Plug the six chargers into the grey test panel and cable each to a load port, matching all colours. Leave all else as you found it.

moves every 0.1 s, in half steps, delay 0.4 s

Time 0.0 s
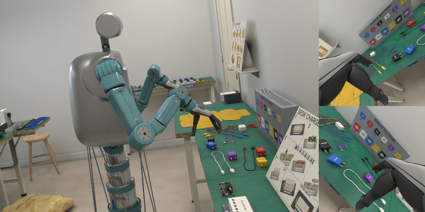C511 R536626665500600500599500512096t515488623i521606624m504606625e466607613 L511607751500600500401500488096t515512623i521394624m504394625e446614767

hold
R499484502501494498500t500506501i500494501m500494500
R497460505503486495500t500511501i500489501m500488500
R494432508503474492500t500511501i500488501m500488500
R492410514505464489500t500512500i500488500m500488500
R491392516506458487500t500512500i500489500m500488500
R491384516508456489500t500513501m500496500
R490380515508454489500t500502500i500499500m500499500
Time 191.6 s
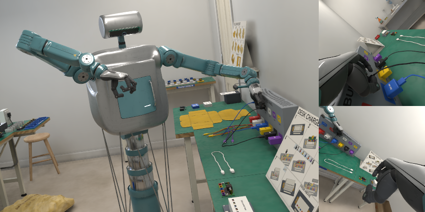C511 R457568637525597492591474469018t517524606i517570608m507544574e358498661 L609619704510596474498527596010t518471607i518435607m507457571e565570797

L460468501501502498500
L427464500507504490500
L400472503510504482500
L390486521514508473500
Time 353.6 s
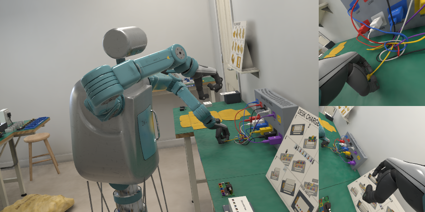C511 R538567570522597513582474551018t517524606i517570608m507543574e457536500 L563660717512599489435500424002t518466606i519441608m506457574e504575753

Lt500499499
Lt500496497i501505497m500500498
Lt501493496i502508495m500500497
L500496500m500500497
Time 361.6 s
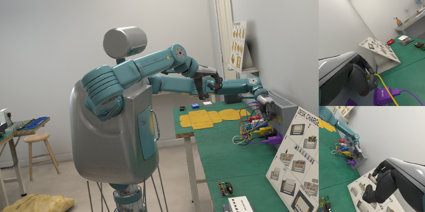C511 R538567570522597513582474551018t517524606i517570608m507543574e457536500 L604620646498592460475538589000t516462606i519449608m507456570e537582715

hold
hold
L503500500
hold
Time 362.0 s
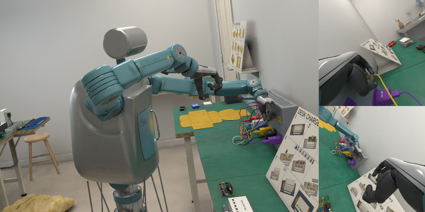C511 R538567570522597513582474551018t517524606i517570608m507543574e457536500 L604620646497590456474542587000t516462606i519449608m507456570e537584715

L506498499
L506498499
L506500499
L507500500
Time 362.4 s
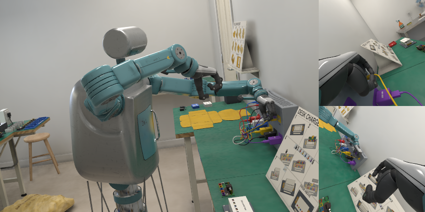C511 R538567570522597513582474551018t517524606i517570608m507543574e457536500 L605620646497589455474542587000t516462606i519449608m507456570e537584715

L509500501
L509498501500500497500
L510498502501500488500
L512498504501500478500
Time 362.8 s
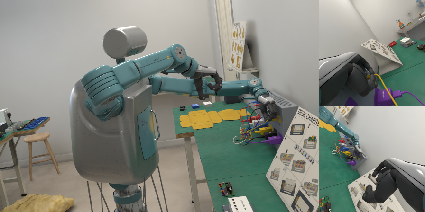C511 R538567570522597513582474551018t517524606i517570608m507543574e457536500 L605620645497589455474542587000t516463606i519449608m506456570e538584714

L514498505500500476500
L515498503498498479500
L518498505499498487500
L520498507t500494498i501506496
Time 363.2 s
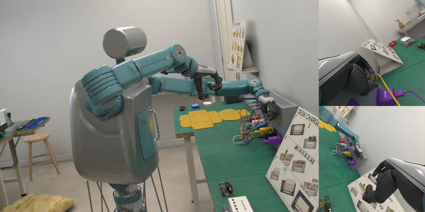C511 R538567570522597513582474551018t517524606i517570608m507543574e457536500 L606619646502590456477544587000t518463606i519449609m506456570e538584713

L524498507
L524500507t499493497i501507495m500500499
hold
Lt500492496i502508494m500500498
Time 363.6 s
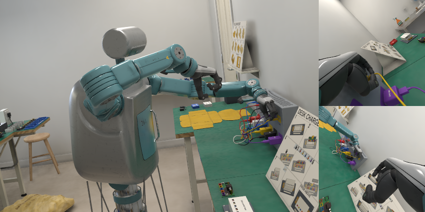C511 R538567570523597513582474551018t517524606i517570608m507543574e457536500 L607619645512589455483546587000t519463606i519449609m506456570e536586716

L512500504
L506502502t500490496i502509493e498494510
L503502502
hold
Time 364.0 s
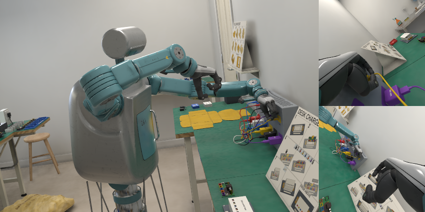C511 R538567570523597513582474551018t517524606i517570608m507543574e457536500 L608619645512589455483546587000t518463606i519449609m507456569e537585714

Lt501489495i502511492m500500498
hold
Lm500499498
Lt500494497i501505495m500500501
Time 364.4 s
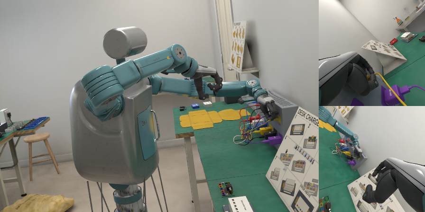C511 R538567570522597513582474551018t517524606i517570608m507543574e457536500 L608619646513588455483547587000t518463606i520449609m507456568e536585716

Lt499504500i499492498m500500505
Lt499511501i498483499m500500506
Lt499512500i498482499m500500506
L503500500t499511501i497485500m500501504
Li499495500m500500503
Lt500502500
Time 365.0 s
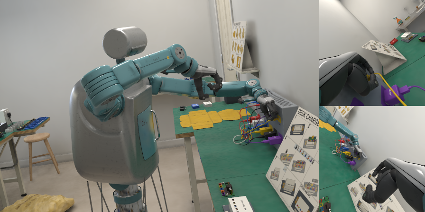C511 R538567570522597513582474551018t517524606i517570608m507543574e457536500 L608619646513589455482546587000t518462605i519447608m507456567e536585716

L497498500i500502500
L490486503
L481470506i500501500
L464458506502496501500
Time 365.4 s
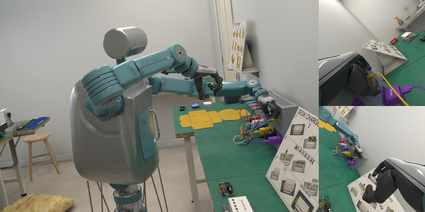C511 R538567570522597513582474551018t517524606i517570608m507543574e457536500 L609619646513588455482547587018t517476607i517429607m507457574e536585716

L444452500503494502500
L425442496505490503500
L413434495507488505500
L411428494507488505500e467438560
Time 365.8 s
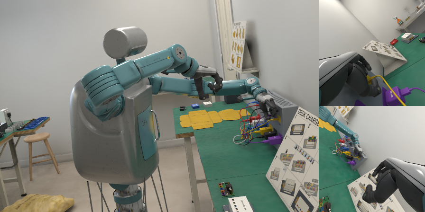C511 R538567570522597513582474551018t517524606i517570608m507543574e457536500 L607616646513588455482546587018t517476606i517430607m507456575e535584719

L415426492508488506500e472438546
L421424491510486507500
L424422490509484509500
L426420490509484509500
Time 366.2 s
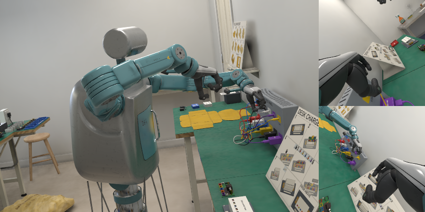C511 R538567570522597513582474551018t517524606i517570608m507543574e457536500 L593604646514590460475542587017t517476606i517430608m507456575e528577733

L428422491509484509500
L430426492508484506500
L436432494508486506500
L450444494507490505500
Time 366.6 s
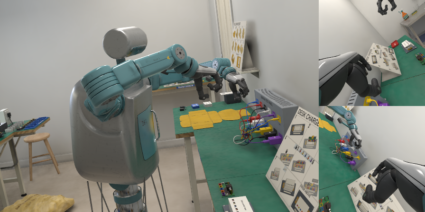C511 R538567570522597513582474551018t517524606i517570608m507543574e457536500 L576588645515593468465536586017t517476606i517430608m507456575e523565741

L465460495504492505500
L480478498
hold
hold
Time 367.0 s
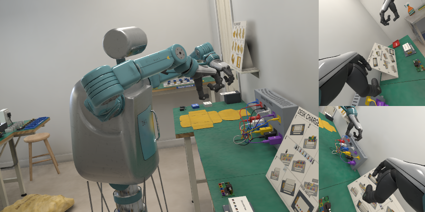C511 R538567570522597513582474551018t517524606i517570608m507543574e457536500 L561573644515596475453529584017t517476606i517430608m507456575e523557742

hold
hold
hold
hold
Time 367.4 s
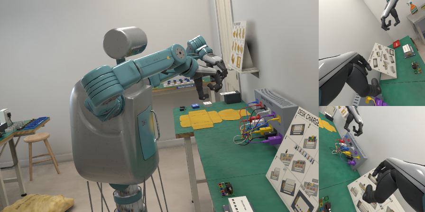C511 R538567570522597513582474551018t517524606i517570608m507543574e457536500 L556567643514596477450526582017t517476606i517430608m507456575e523554740

hold
hold
hold
hold
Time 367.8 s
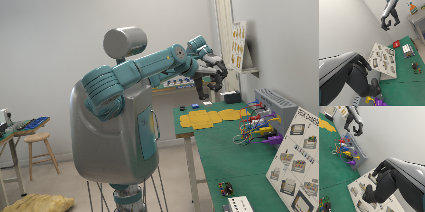C511 R538567570522597513582474551018t517524606i517570608m507543574e457536500 L556567643513596477450526582017t517476606i517430608m507456575e523554740

hold
hold
hold
hold
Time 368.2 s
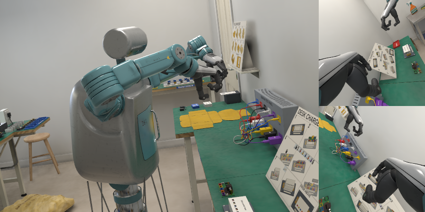C511 R538567570522597513582474551018t517524606i517570608m507543574e457536500 L556567643513596477450526582017t517476606i517430608m507456575e523554740

done
